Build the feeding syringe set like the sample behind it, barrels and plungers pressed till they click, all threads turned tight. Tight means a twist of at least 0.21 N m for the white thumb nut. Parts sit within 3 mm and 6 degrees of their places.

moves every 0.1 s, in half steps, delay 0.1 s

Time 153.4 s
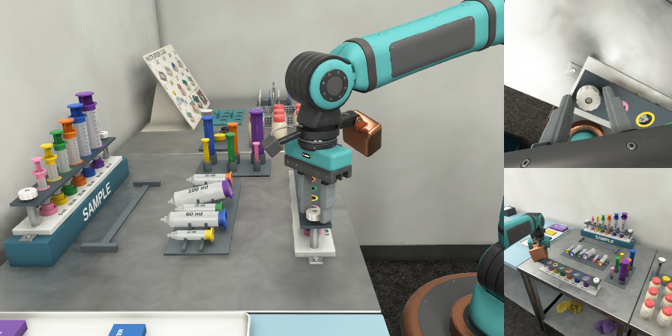C521 R523589420499600501440499580038

R502498501500456500500
R502498501500412500500
R502498501500382500500
R502498501500372500500
R502498501502372501500
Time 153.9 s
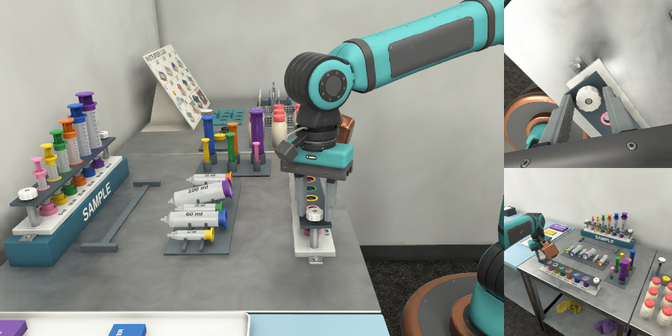C521 R523589420500600500407500537038

R503498499502372501500
R503498499502372501500
R502498501500372500500
R502498501500372500500
R502498501500372500500
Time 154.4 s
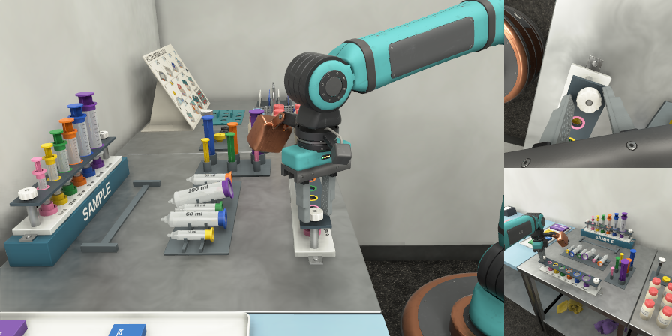C521 R523589420500600500419500441038

R502498501500372500500
R502496501500372500500
R502496501500370500500
R502498501499370502500
R502498501499372502500
